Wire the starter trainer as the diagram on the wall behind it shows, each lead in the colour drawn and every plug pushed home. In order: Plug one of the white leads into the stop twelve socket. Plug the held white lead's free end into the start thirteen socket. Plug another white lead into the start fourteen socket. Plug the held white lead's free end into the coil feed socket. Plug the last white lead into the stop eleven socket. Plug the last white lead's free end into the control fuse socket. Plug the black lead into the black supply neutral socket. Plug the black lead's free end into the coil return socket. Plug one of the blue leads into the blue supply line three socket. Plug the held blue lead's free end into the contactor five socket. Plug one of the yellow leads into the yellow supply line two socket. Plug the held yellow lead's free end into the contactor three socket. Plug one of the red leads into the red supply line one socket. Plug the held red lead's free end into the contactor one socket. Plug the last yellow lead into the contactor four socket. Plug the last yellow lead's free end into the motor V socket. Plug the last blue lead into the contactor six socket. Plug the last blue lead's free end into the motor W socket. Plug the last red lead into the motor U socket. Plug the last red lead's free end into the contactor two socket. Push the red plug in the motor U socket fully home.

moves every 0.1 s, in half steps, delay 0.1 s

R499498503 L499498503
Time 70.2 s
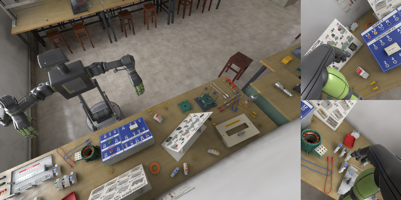C560 R298713327500600499547499412096t515488623i521606624m504606625r487607622l472604602e232718346 L464712399500600500453500588096t515512623i521394624m504394625r487393622l472396602e444714476

R498492501 L499492503
R496478501e500482500 L496478501e500482500
R496462501e498464501 L496460501e500464500
R497450503e500452500 L496448501e500452500
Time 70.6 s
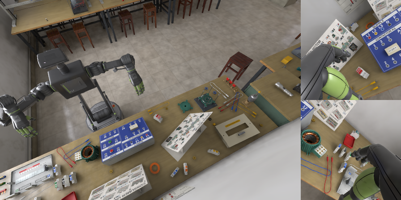C560 R298709327500600499547499412096t515488623i521606624m504606625r487607622l472604602e232714346 L463707399500600500453500588096t515512623i521394624m504394625r487393622l472396602e444710475

R499450503e502452499 L499450503e499454498
R498456501e502458499 L498454501e499458498
R498468501e496468501 L498468501e501466504
Re494482502 Le500482506
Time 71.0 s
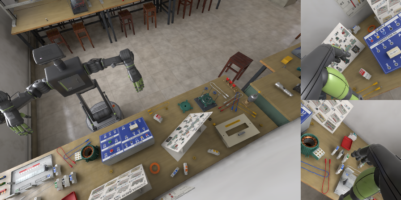C560 R298700327500600499547499412096t515488623i521606624m504606625r487607622l472604602e232705346 L464698399500600501453499588096t515512623i521394624m504394625r487393622l472396602e444700475

L499496503
hold
hold
hold
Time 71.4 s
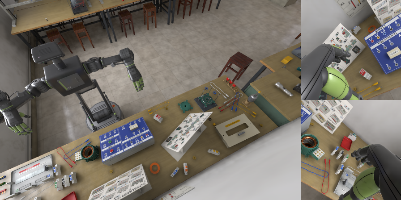C560 R298700327500600499547499412096t515488623i521606624m504606625r487607622l472604602e232704346 L464698399500600501453499588096t515512623i521394624m504394625r487393622l472396602e444700476

hold
Ri499500500m500491500r500498500
Ri497500500m500470494r500475500l501490505
Ri495500500m501447474r501445484l504460505
Ri495500500m502449453r502441459l507438483
Rm502470457r502462446l506448457
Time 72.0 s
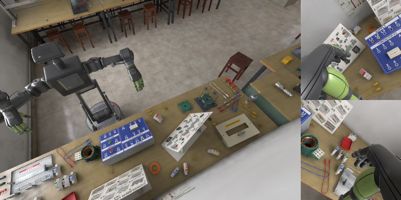C560 R298700327500600499547499412087t515488623i518605624m504574618r488578620l473590608e232704346 L464698399500600501453499588096t515512623i521394624m504394625r487393622l472396602e444700476

Rr501487462l503475456
Rr501498484l500497473
Rr501500496l500500493
Rm500500499l501500498
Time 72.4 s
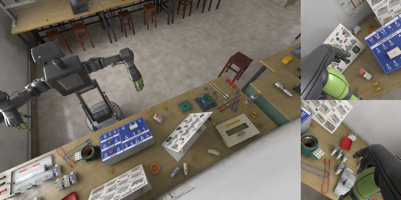C560 R298700327500600499547499412072t515488623i515605624m506544575r490540568l478538562e232704346 L464698399500600501453499588096t515512623i521394624m504394625r487393622l472396602e444700476

Rl501500498
Rl501500498
Rl500501499
Rl500501499
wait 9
R499498503
R501502504503500497500
R508506505506498493500
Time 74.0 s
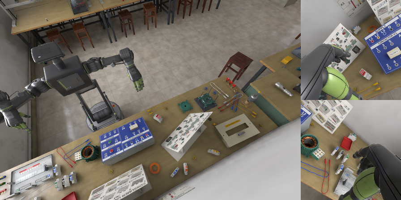C560 R299700327501600500547500412072t515488623i515605624m506544574r490540566l479539559e232704346 L464698399500600501453499588096t515512623i521394624m504394625r487393622l472396602e444700476

R516510509512498491500e496502501
R522514513517498487500e494504502
R527518515521498483500e493508503
R534520521528500479500e494512502
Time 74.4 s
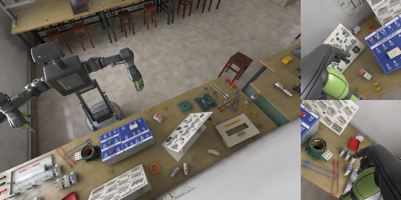C560 R304703330509599512549506413072t515488623i515605624m506544574r490540566l479539559e231705346 L464698399500600501453499588096t515512623i521394624m504394625r487393622l472396602e444700476

R540520526534502476500e489506506
R544520531541502474500e486508508
R545516534548506469500e489510506
R548510537558510467500e487518505
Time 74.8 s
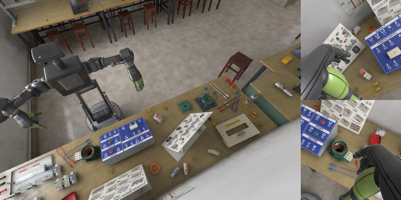C560 R314707337528587540550522416072t515488623i515605624m506544574r490540566l479539559e229707348 L464698399500600500453500588096t515512623i521394624m504394625r487393622l472396602e444700476

R548502535566514464500e488518507
R548492531574520463500e483514511
R545482523585526464500e483518511
R541468508593532463500e482516513
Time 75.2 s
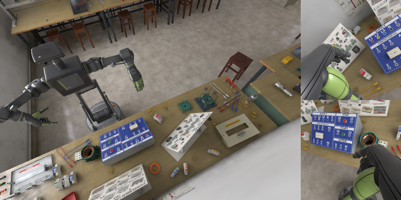C560 R326705345554545571548553430072t515488623i515605624m506544574r490540566l479539559e225711349 L464698399500600501453499588096t515512623i521394624m504394625r487393622l472396602e444700476

R536462487600536464500e480516516
R528458462607542466500e478516515
R521456432616548467500e480516514
R508462403622550467500e482514513
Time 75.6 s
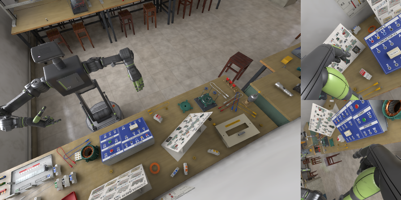C560 R334694337578473557550581470072t515488623i515605624m506544574r490540566l479539559e221714352 L464698399500600501453499588096t515512623i521394624m504394625r487393622l472396602e444700476

R493472374624552466500e485516512
R476488351623556464500e487518511
R459506340623558462500e487514511
R441522338619556459500
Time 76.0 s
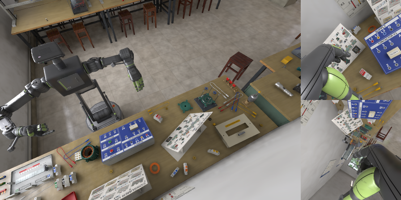C560 R330690303572435477569569520072t515488623i515605624m506544574r490540566l479539559e218717355 L464698399500600501453499588096t515512623i521394624m504394625r487393622l472396602e444700476

R429534345613556455500
R421544359606554451500
R415548376599554450500
R416548397592552448500
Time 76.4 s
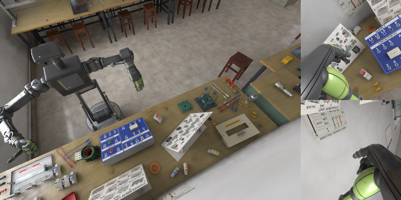C560 R312700269529464411595520523072t515488623i515605624m506544574r490540566l479539559e218720355 L464698399500600501453499588096t515512623i521394624m504394625r487393622l472396602e444700476

R418544418584548445500
R423538437577546443500e516532492
R432530455571542443500e523532487
R440526471563538446500e522532490
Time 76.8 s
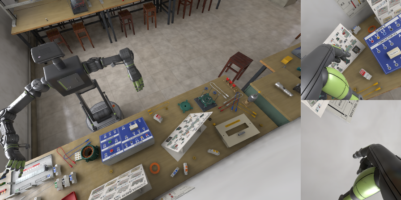C560 R294712254492518402596475487072t515488623i515605624m506544574r490540566l479539559e221726354 L464698399500600501453499588096t515512623i521394624m504394625r487393622l472396602e444700476

R445524485557534448500e524530489
R448532494554530452500e521530492
R449544502555530453500e519532495
R452558510557528457500e518530495
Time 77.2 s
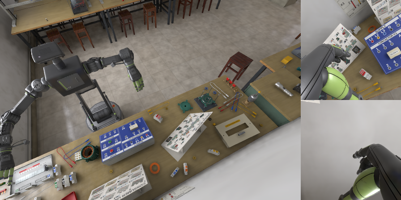C560 R282722252485561423575456451072t515488623i515605624m506544574r490540566l479539559e225732352 L464698399500600501453499588096t515512623i521394624m504394625r487393622l472396602e444700476

R458568518559526463500e515526499
R462572525557524470500e511520500
R468572529554522478500e508514499
R472568534550518481500e507510497
